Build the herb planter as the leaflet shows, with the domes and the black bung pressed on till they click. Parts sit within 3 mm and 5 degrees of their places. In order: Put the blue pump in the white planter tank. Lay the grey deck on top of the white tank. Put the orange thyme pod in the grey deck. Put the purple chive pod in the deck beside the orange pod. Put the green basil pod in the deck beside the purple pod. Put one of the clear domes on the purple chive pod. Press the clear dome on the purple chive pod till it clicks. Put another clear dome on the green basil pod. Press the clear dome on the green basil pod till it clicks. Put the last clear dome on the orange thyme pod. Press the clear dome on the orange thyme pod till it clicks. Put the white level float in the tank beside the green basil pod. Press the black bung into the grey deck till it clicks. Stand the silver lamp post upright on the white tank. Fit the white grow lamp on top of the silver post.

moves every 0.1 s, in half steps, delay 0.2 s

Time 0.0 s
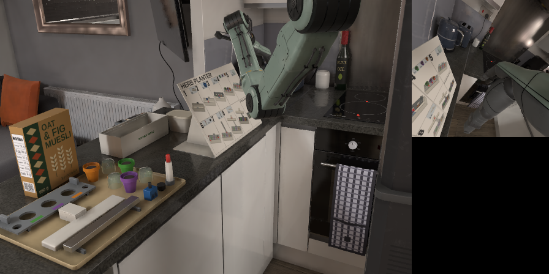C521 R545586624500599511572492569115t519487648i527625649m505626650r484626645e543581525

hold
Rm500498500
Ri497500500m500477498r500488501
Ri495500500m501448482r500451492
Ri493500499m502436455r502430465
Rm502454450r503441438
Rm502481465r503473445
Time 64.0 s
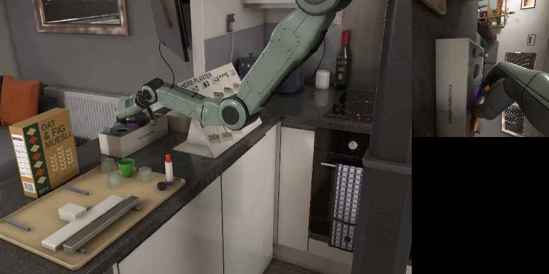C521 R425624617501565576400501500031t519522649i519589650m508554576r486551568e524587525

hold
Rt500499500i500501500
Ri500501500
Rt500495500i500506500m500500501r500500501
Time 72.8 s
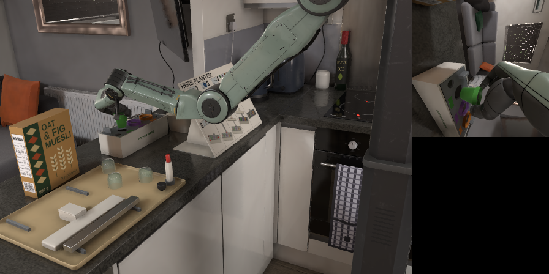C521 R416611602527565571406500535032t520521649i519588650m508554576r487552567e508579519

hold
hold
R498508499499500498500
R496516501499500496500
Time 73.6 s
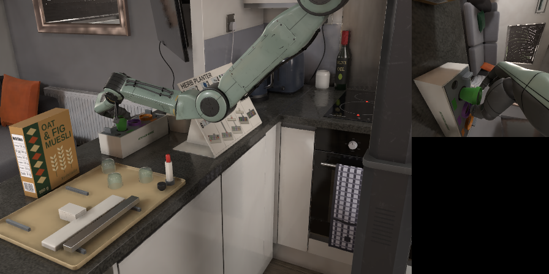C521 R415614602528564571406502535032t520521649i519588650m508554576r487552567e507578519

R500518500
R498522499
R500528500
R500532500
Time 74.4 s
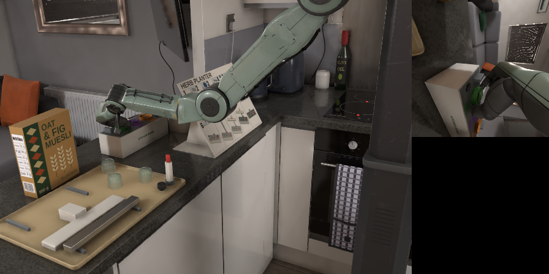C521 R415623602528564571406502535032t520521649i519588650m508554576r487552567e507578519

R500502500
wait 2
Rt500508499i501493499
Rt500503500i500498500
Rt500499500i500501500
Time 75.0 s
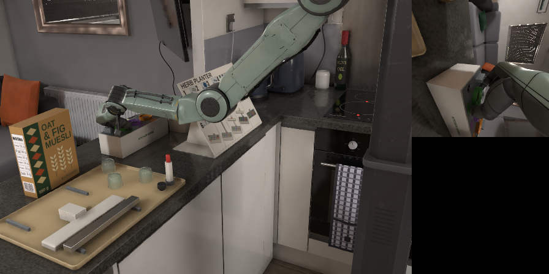C521 R415624602527564571406501535032t519521649i519588650m508554576r487552567e507578519

hold
Rt500499500i500501500
Ri500501500
Rt500497500i500504500
Rt500495500i500508500m500499504r500498503
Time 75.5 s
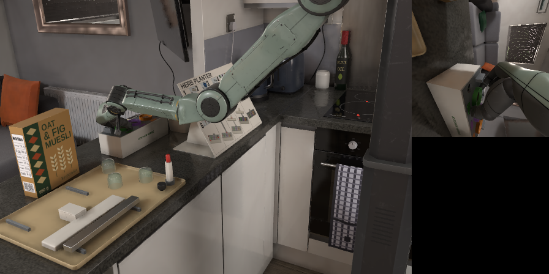C521 R415624602527564571406501535035t519518649i519590650m508554576r487552567e507578519

Ri500509500m500499507r500497507
Rt500498500i501508501m500500507r500497508
R500500500m500500507r500498507
R499492496t500501500m500500506r500499505
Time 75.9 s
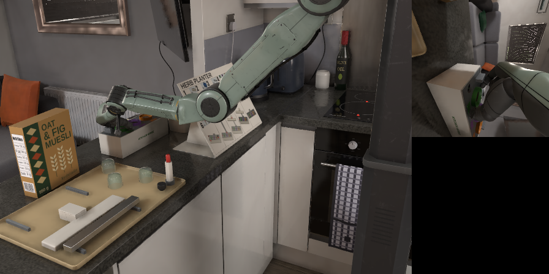C521 R415624602527564571406501535042t519514649i519597650m508553581r487549572e507578519

R497480491i501501500m500499505
R491462481i500498500r500500502
R490452470499500502500i500497500
R498462451502496509500m500500501
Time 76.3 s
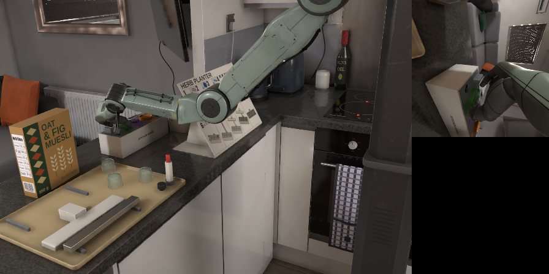C521 R415621600527565571406502535043t519514649i520601650m508552588r487548579e508579518

R507478433504490516500
R518494413503486518500
R520502399506480516500
R521508396507476512500
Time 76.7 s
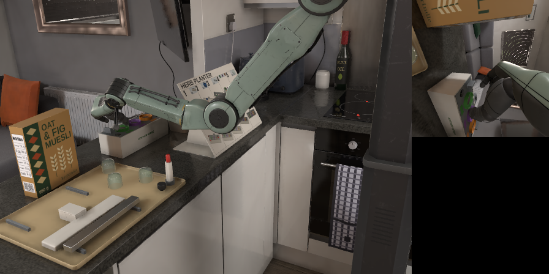C521 R414614588518566573405493529042t519515649i520598650m508552589r487548579e513584512

R521512396504474507500
R520518398504470501500
R520522398505468497500
R520522398504470493500
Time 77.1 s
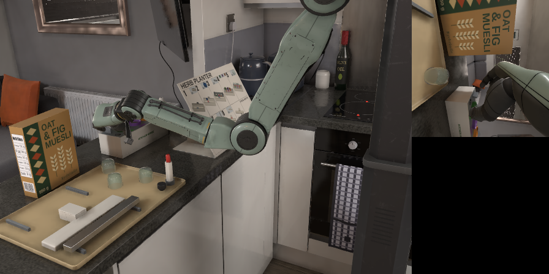C521 R418615565498564577402484510042t519515649i520598650m508552589r487548579e530596502

R522524398503470490500
R524526399501470490500
R524526401502472488500
R522524406500474487500
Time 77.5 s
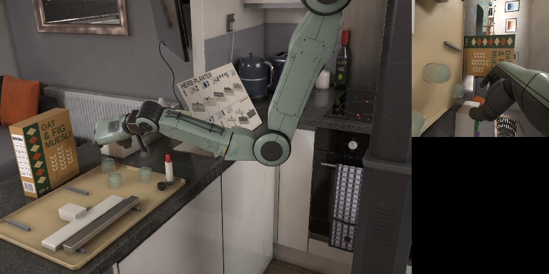C521 R422620542483562577401490487042t519515649i520598650m508552589r487548579e543602495

R521522416499478489500
R516518438498484491500
R510514459498488493500
R503510482
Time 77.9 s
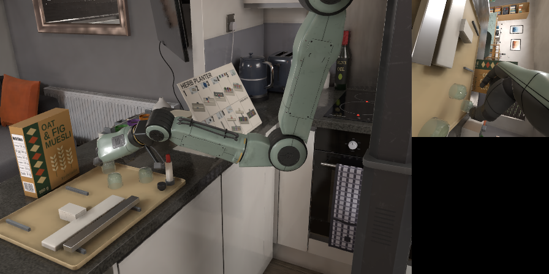C521 R427625522475563573405498469042t519515649i520598650m508552589r487548579e552604491

R501510498
hold
R499502502
hold
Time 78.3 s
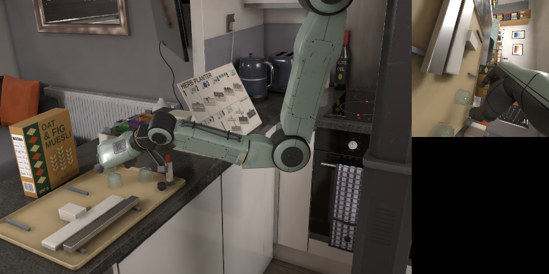C521 R428627519473564572406500465042t519515649i520598650m508552589r487548579e554604491

hold
R499506504
R495516509
R493528515
R492536519
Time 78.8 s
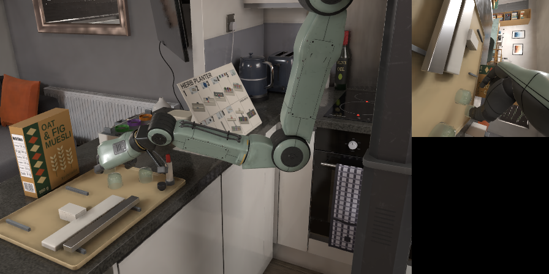C521 R427628520473564572406500465042t519515649i520598650m508552589r487548579e554604491

R492540519
R492536519
R494528513
R498518508500498500500
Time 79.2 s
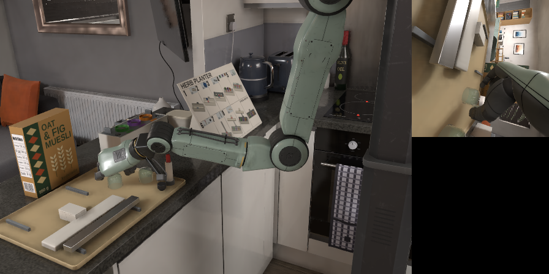C521 R426636524474564572406500466042t519515649i520598650m508552589r487548579e554604491

R501508504
hold
R500500500
hold
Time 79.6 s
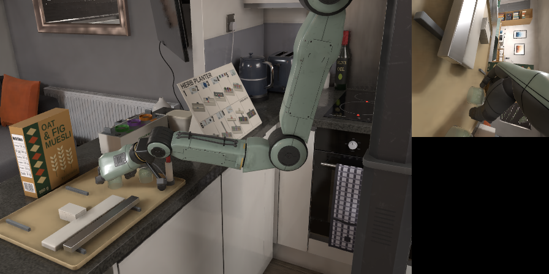C521 R425640525473564572406500465042t519515649i520598650m508552589r487548579e553604492

Rt501501500i500499500
Rt501505500i500496500
hold
Rt500504500i500495500
Rt500504500i500495500
Rt500504500i500494500
Rt500504500i500494500
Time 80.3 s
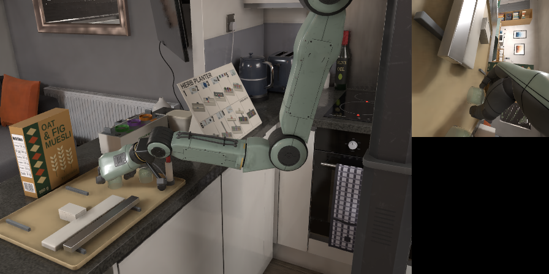C521 R425640525473564572406500465035t520519649i520594650m508552589r487548579e553604492

Rt500504500i500493500
Rt500504500i500493500
Rt500501499i500497499
Rt500505499i500494499m500500499r500500499
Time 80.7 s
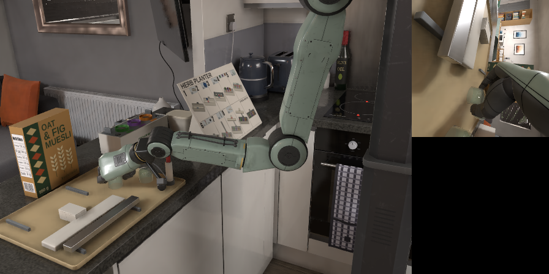C521 R425640525473564572406500465027t520523649i520587651m508552589r487548579e553604492

Rt500509498i501491498m500500496r500500497
Rt501511498i502490498r500500496
Rm500500496
R500498500t501511499i501489498m500500496r500500497
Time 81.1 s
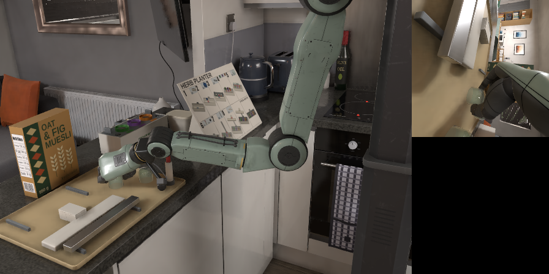C521 R425640525473564572406500465026t519523648i520584650m508552588r487548578e553604492

R500490500m500500496r500500497
R499480504m500500496r500500497
R500472521500504500500t501511498m500500496r500501497
R504470541500508500500m500500496r500501497
